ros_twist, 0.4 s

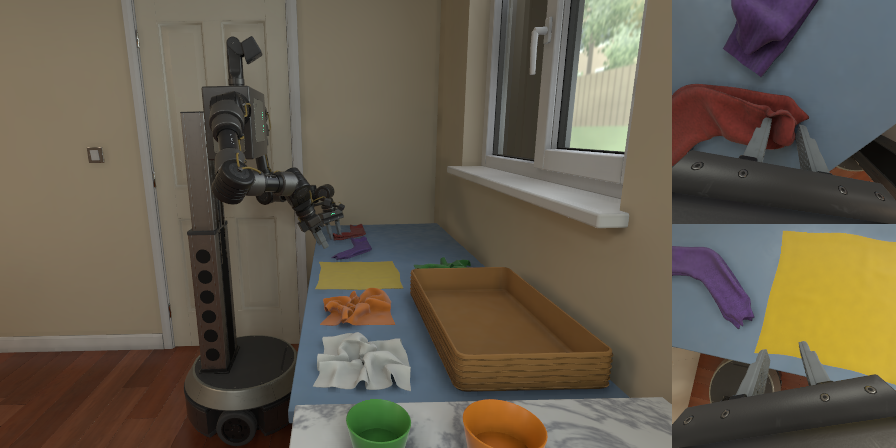R 388 -300 897, 40 16 -90, 39 -92 0, 42. L 437 116 818, 21 -5 -98, -84 -52 -15, 35. Base. Camera 431 -1753 1299, 0 98 -22, 100 -1 -2

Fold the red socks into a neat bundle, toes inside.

right_twist: {linear: {x: 0.000, y: 0.000, z: 0.000}, angular: {x: 0.00, y: 0.00, z: 0.00}}
right_gripper: {position: 0.042}
left_twist: {linear: {x: -0.001, y: 0.000, z: -0.001}, angular: {x: 0.00, y: 0.01, z: 0.00}}
left_gripper: {position: 0.032}
cmd_vel: {linear: {x: 0.000, y: 0.000}, angular: {z: 0.000}}
